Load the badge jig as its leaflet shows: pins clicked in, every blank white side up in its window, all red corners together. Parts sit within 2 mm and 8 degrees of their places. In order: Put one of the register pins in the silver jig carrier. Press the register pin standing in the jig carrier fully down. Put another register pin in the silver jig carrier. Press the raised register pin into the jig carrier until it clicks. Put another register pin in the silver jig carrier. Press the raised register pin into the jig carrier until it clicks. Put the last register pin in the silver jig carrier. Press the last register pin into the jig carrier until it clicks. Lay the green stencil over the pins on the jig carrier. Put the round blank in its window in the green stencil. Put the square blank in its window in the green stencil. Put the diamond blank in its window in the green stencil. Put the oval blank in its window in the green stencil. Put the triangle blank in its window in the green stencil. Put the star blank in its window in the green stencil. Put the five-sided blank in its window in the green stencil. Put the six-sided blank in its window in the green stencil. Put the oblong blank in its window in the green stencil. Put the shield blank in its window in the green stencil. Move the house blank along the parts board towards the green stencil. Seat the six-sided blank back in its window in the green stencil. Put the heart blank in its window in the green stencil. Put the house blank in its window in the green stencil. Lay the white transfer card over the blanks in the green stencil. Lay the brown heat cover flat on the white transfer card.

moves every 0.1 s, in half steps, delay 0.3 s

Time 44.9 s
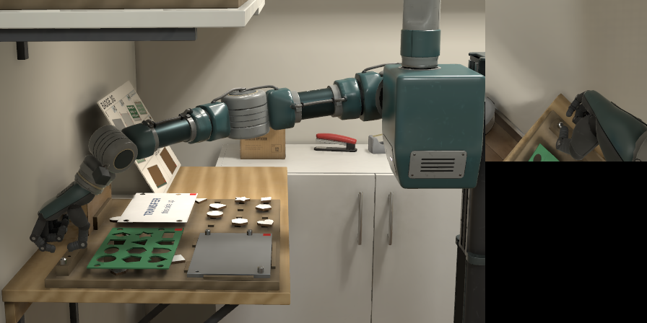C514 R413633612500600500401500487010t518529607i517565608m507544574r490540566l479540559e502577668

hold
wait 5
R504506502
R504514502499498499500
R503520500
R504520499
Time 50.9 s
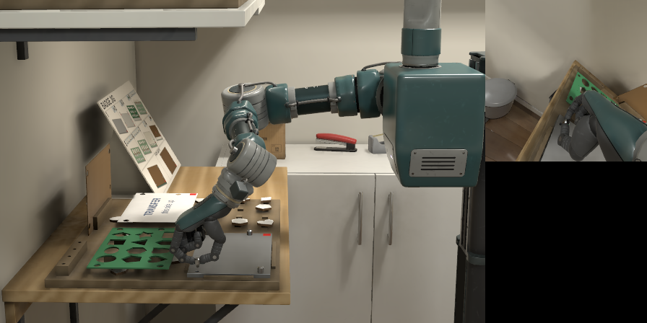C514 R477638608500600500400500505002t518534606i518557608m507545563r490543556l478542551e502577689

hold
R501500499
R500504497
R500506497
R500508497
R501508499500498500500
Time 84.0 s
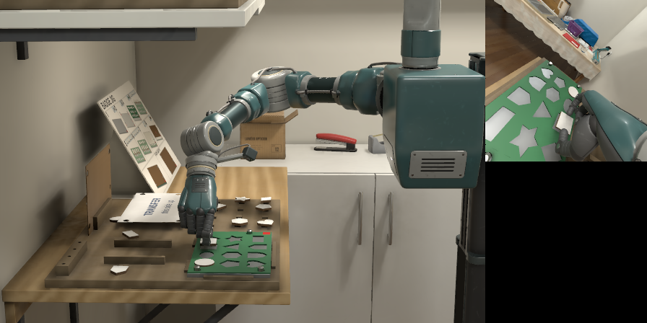C514 R480639641500600500496500400016t517525607i517568608m507545563r490543556l478542551e519573733

R503506500501504501500
R503508500501504501500
R500506497500504500500
R500506497
R503506497
R503504497
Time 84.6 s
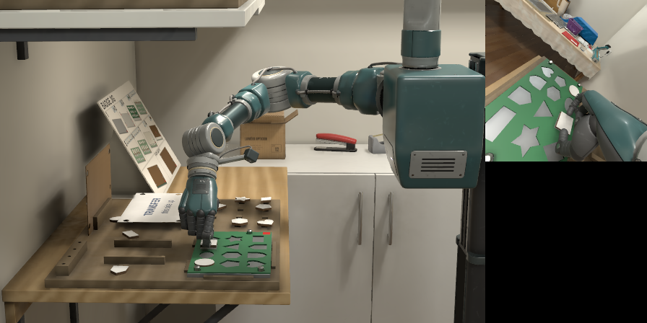C514 R481640641499600500494500400016t517525607i517568608m507545563r490543556l478542551e519573734

R503502497
hold
hold
hold
hold
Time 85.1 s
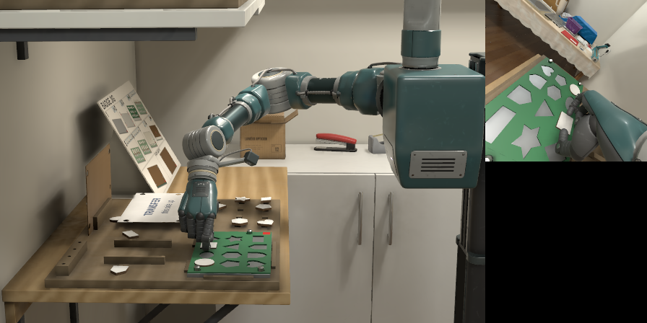C514 R481641641499600500493500400016t517525607i517568608m507545563r490543556l478542551e519574733

hold
R500500497t500503499i501496499
R499500499t499500500i500499500
R499500499t500499500i500501500
R499498499t500498500i500502500
R497490500t500497500i500503500
R500482503500502500500t499496500i499505500m500500501r500500501l500500501
R505478514500514500500t500498500m500499505r500498504l501498503
R511478528501528501500i499502500m500498507r500499503l500499503
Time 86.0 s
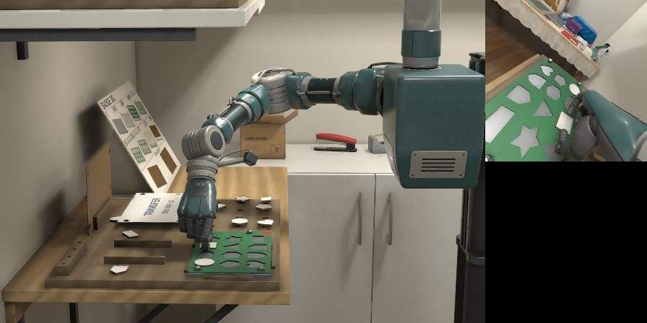C514 R480641641499600500493500400018t517524607i517568608m507545563r490543556l478542551e519574733

R517480549501546501500m500498508r500498506l501498505
R523484565500560500500m500500506r500499505l500499503
R529490577500570500500m500501504r500500504
R531494582500576500500r500500502l500500502
R531496582500580500500r500500502
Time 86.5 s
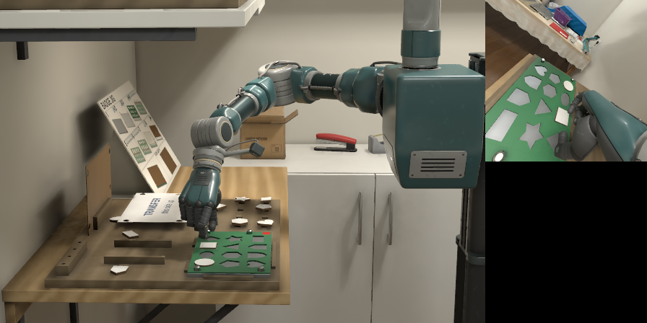C514 R481636648499600501473501404022t517521607i516573608m507543570r490541560l478540554e525569740

R531496582500580500500
R530496584500580500500m500500501r500500502l501500502e572506535
R528494585501580499500
R530496584501580499500
R531496585501582499500
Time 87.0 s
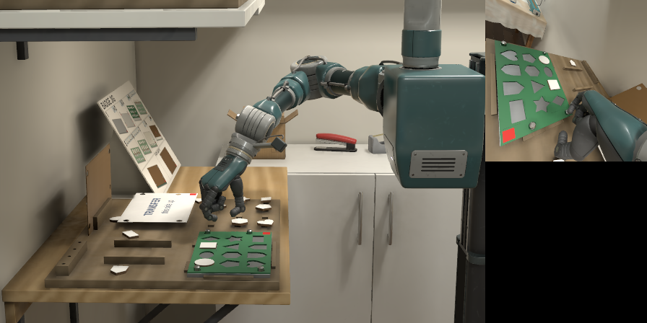C514 R489635670499600500418499442022t517521607i516573608m507544573r490541565l478539558e546569756

R531496585501582499500
R529496587501580499500
R529496587501580499500
R531496585501580499500
R537496585501580499500
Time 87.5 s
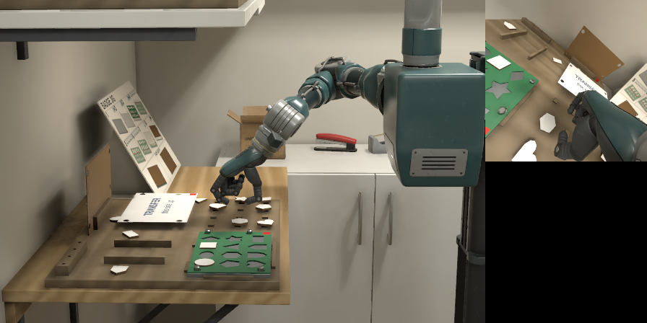C514 R497633693499600499401500513022t517521607i516573608m507544574r490541566l479539559e561571762

R541496584503578497500
R543500580503574497500
R540504572501568499500
R533510554501554499500
R526516538500538497500
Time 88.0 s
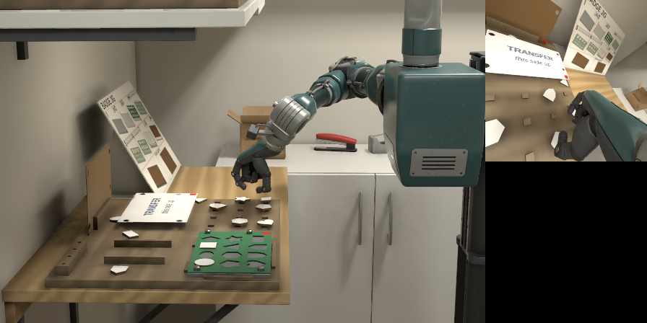C514 R506632716499600499434500575022t517521607i516573608m507544574r490541566l479539559e570571764

R517518519500520497500
R512514505501508499500
R509506498
hold
hold
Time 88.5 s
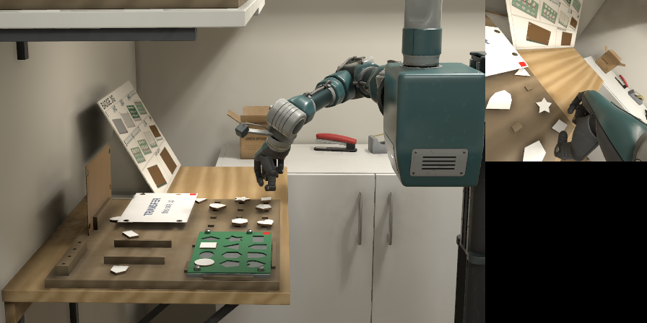C514 R513635730499600499472500596022t517521607i516573608m507544574r490541566l479539559e575571765

R501500499
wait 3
R500508497t500502499i500499499
R500518497501498499500t500505498i501495498m500500499r500500499l500500499
R500524497t500502500i500497500m499500500r500499500l500499500e493498501
R500522497500498500500t500503499i500497499
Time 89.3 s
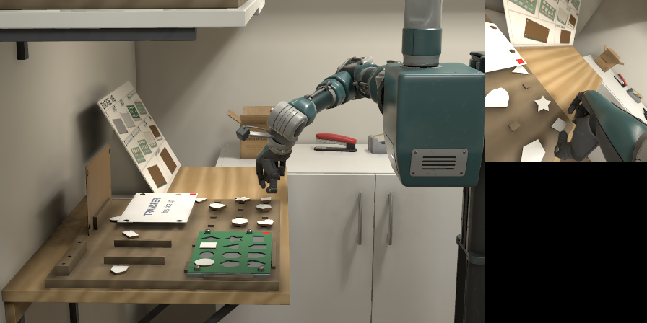C514 R514636730499600500472500596022t517521607i516573608m507544574r490541566l479539559e575571765

R500516497500498500500t501508499i501493498m500500497r500500498l500500498
R503512497t500500501i500499500m501500500r499500500l500501500
Rt500502499i500496499m500500499r500500499l500501499
Rt500496501i499503502m500500502r500500501l500500502
Rr500500501
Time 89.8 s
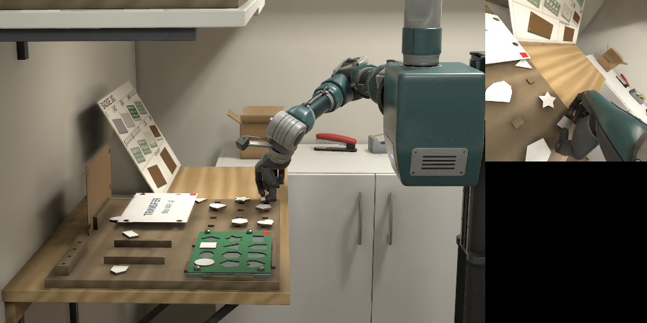C514 R514642730500600500471500596012t517528605i518566606m506544573r490540565l479539558e573571765

Rt500498501
hold
Rt500502500i500497500
Rt501505500i501495500
Ri501495500
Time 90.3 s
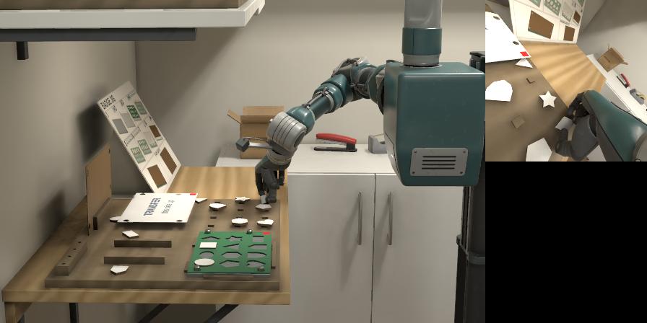C514 R514642730500600500471500596016t517525606i517568608m506544574r490540566l478539560e573571765

Rt500501500i500499500
Rt500502499i500499499m500500499r500500498l500500498
Ri500499498m500500497r500500497l501500497
Rt500504499i501496499
R503500500t500504499i500497499m500500497r500500497l501500497
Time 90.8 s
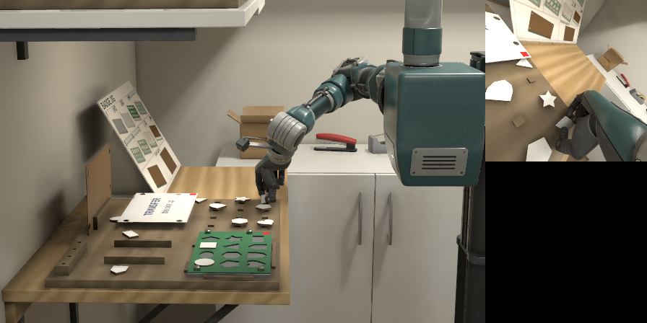C514 R514642730500600500471500596011t518528606i518564608m506544574r490540566l478539560e573571765

Rt500504499i500497499m500500497r500500497
Rt500505499i500496499m500500497l500500498
Rt500503500m500500497r500501498l500501498
Rt500503500m500500497r500501498
hold
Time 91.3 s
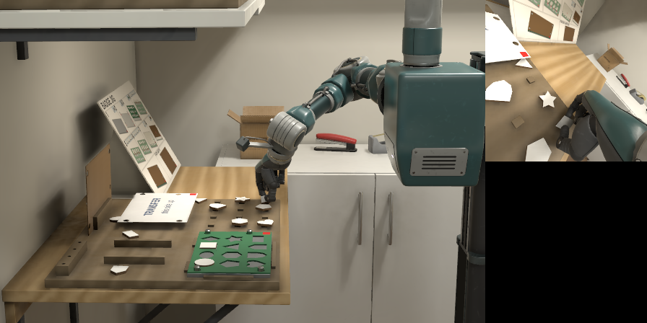C514 R514642730500600500471500596007t518531605i518561606m506544570r490540562l479539556e573571765

Rt500502500l500501499
Rt500499501i500500499m500500501r500500501l500500501
Rt500495502i500505500m500500505r500501503l500499504
Rt499494501i499508500m500499507r500500504
Rt499493502i499508501m500500506l500500503
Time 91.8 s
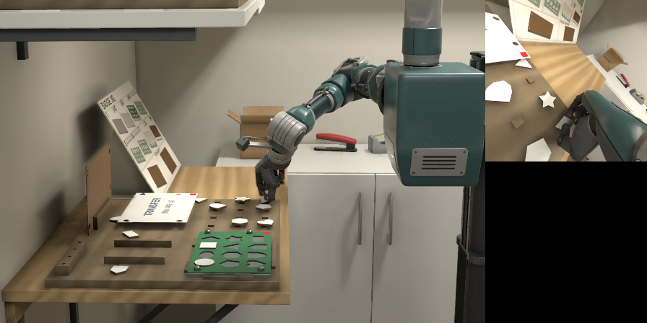C514 R514642730500600500471500596003t518534604i518560607m506544566r490541559l478541554e573571765

Rt499493502m500500504r500500502l500500502
Rt500494503r500500502
Rt500495502
Rt500499500r500500502l501500501
R502496496t500502499
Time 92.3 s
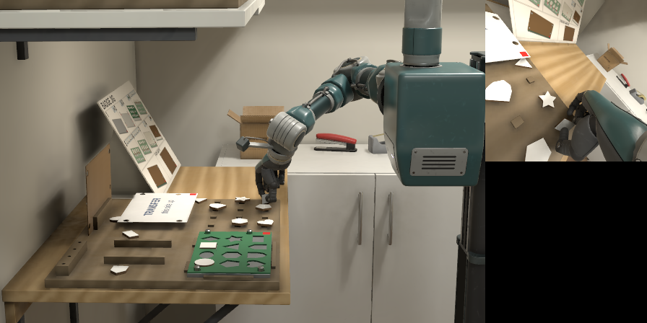C514 R514642730500600500471500596016t517526606i517569608m506543574r490541564l478540558e573571765

R502494496
R500488497
R501482499r500499500
R501476499
R503476497
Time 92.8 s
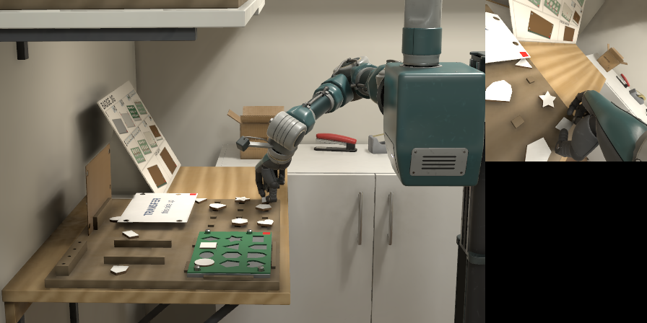C514 R514642730500600500471500596016t517525606i517569608m506543574r490541566l479540559e573571765

R503480497
R501486499
hold
hold
hold
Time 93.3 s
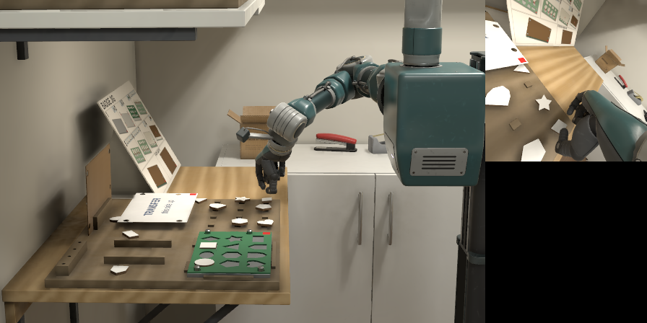C514 R514636730500600500471500596016t517525606i517569608m506543574r490540566l479540559e575570765

R502498496
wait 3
R501494499
R501488499
R503488497
R503490494
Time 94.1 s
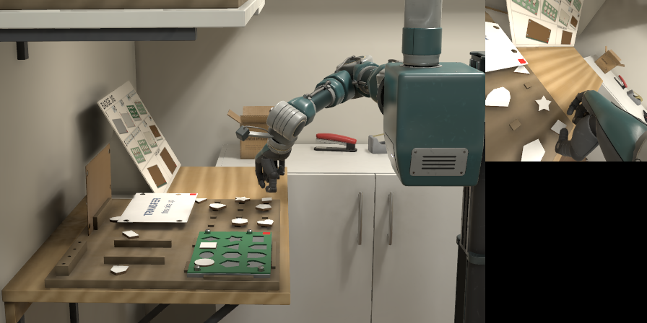C514 R514636730500600500471500596016t517525606i517569608m506543574r490540566l479540559e575570765

R505498493500498500500
R503506492
R505510493500498500500
R503510494500498500500
hold
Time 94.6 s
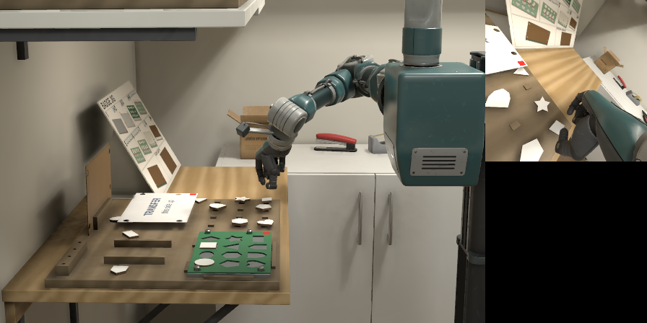C514 R514634729500600500470500595016t517525606i517569608m506543574r490540566l479540559e575570765

hold
hold
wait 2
R501508499
R501518499500500503500
R501524499
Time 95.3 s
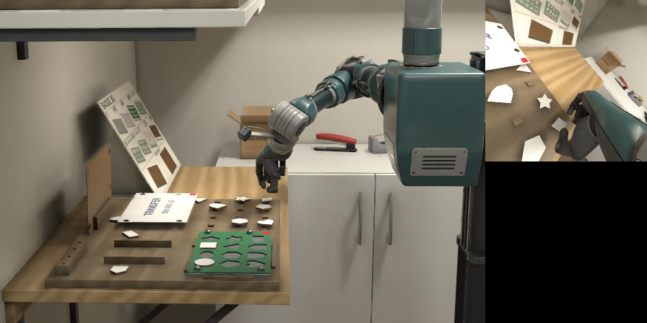C514 R514636729500600500469500595016t517525606i517569608m506543574r490540566l479540559e575570765

R501524499
R500520497
R500512497
R503504497
hold
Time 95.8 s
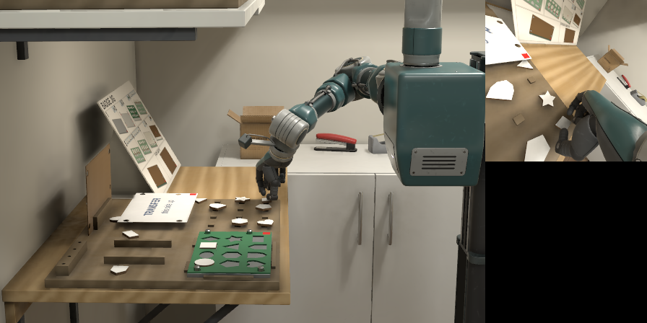C514 R514641729499600500469500595016t517525606i517569608m506543574r490540566l479540559e574571765

hold
R501500499
Rt500502500i500497500
Rt500504500i500495500
hold
Rt500503500i500495500
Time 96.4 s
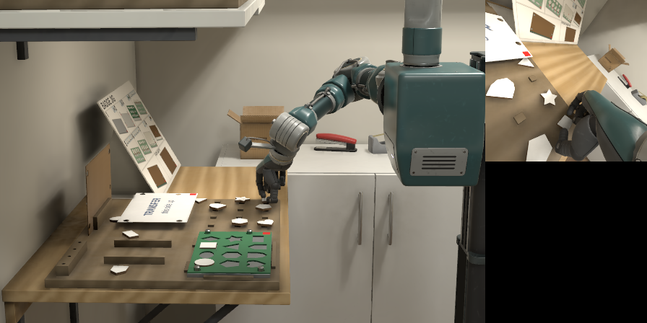C514 R514642729499600500469500595016t517525606i517569608m506543574r490540566l479540559e574572765

Ri500497500
Rt500499499i500499499
Rt501501499i501497498m500500498r500501498l500500499
Rm500500497r500500497l500500497
Rt500503499m500500497
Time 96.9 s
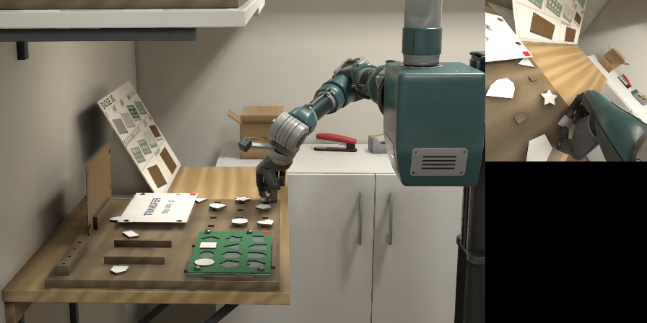C514 R514642729499600500469500595010t517529607i517564608m507543574r490540566l479540559e574572765

Rt500504499i501495499m500500497r500500497
Rt500505498i501494498m500500497r500500497l500500498
Rt500506498i501493498m500500497l500500498
Rm500500497r500500497l501501498
Rm500500497r500500497l501501498
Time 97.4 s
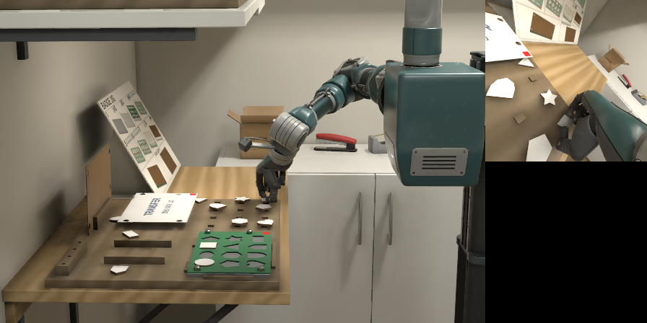C514 R514642729499600500469500595010t518529606i518564608m507543571r490540562l479540557e574572765

R500496497
R500492497m500500497r499501498l500500498
R497482494500496500500
R496472490500492500500
R489470475500480500500m500501498r500501499l500501498
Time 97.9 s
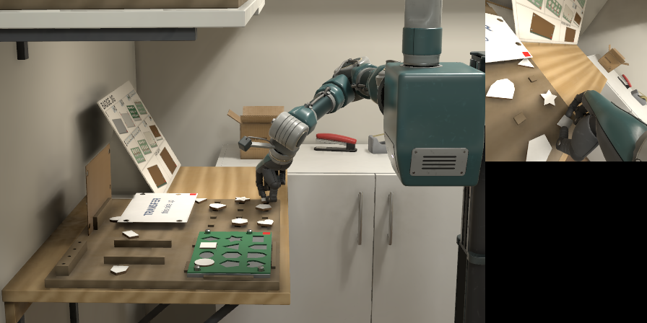C514 R514642729499600500469500595010t517529607i518564608m507543566r491540559l479541553e574572765

R481472455500466500500
R470480433500448500500
R463490417500434500500m500501499r500501499e465496494
R461496409500426500500
R462496407500424500500
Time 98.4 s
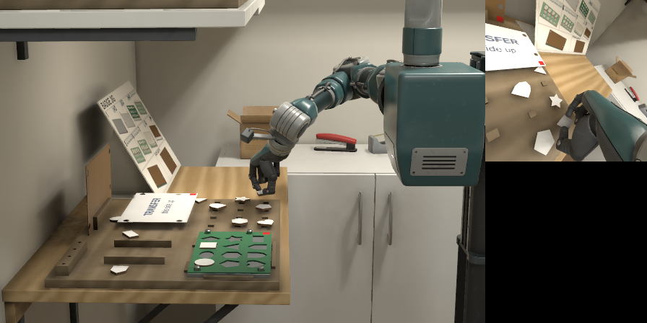C514 R510635722499600500451500587010t517529607i518564608m507544563r490541557l478541551e572571765

R464498406499422501500
R463500405499422501500
R463500405499424501500
R461498406499424501500e458492486
R462498407499422501500
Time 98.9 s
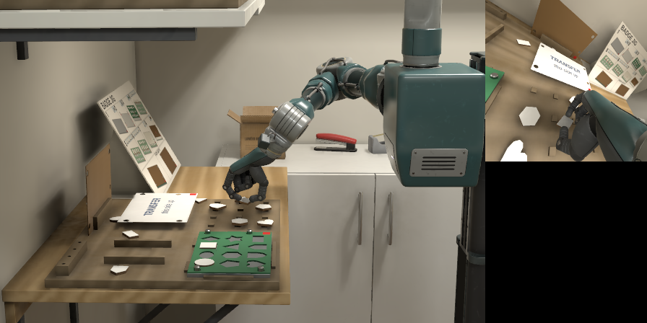C514 R500635699500600500407500537011t517529607i518564608m507545562r490542556l478542551e561571762

R462498407499422501500
R464498406499424501500
R464498406499424501500
R466502415499430501500e435484461
R470508425497440500500
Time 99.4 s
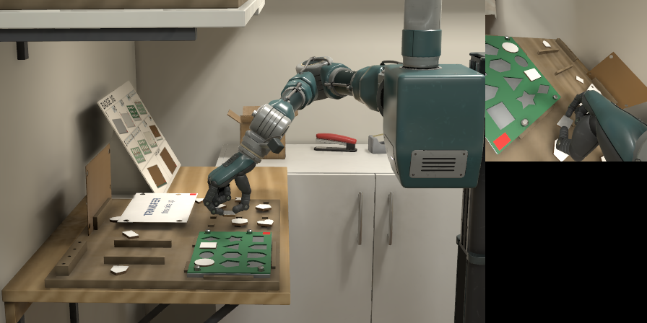C514 R489635674500600501406500467011t517529607i518564608m507545562r490542556l478542551e548570757

R477514445497456500500
R488518465499472501500
R497516484499486501500
R502512493
R503506497
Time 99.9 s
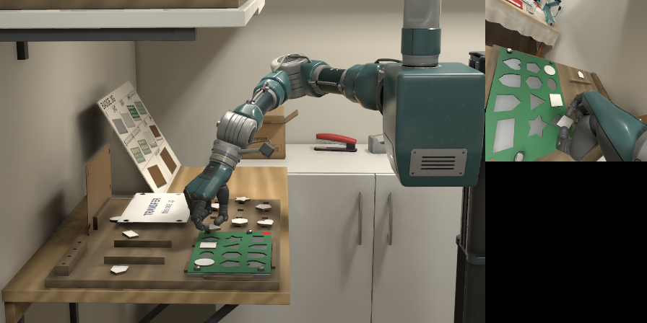C514 R481637655499600500436500423011t517529607i518564608m507545562r490542556l478542551e531567746

hold
hold
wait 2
R501502499499502496500
R503506500497504494500
R503508497497504494500
